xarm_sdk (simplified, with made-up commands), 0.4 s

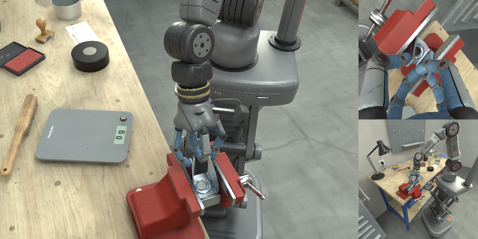R 395 -54 1048, 34 17 -93, 44 -90 0, 35, tips 0 -23 122, 4 0 114, 0 25 122, -4 0 114. Camera 847 -53 1631, -68 -7 -73, -12 99 2
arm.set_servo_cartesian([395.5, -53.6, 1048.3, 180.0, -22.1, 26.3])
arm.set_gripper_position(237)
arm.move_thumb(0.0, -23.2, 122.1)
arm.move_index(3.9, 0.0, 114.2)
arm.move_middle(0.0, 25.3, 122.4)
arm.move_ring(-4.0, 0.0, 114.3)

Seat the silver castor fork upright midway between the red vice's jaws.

arm.set_servo_cartesian([394.9, -53.8, 1034.2, 179.9, -22.2, 26.3])
arm.set_gripper_position(136)
arm.move_thumb(0.0, 2.8, 108.1)
arm.move_index(-9.1, 0.0, 104.2)
arm.move_middle(0.0, -12.8, 98.3)
arm.move_ring(9.1, 0.0, 104.2)
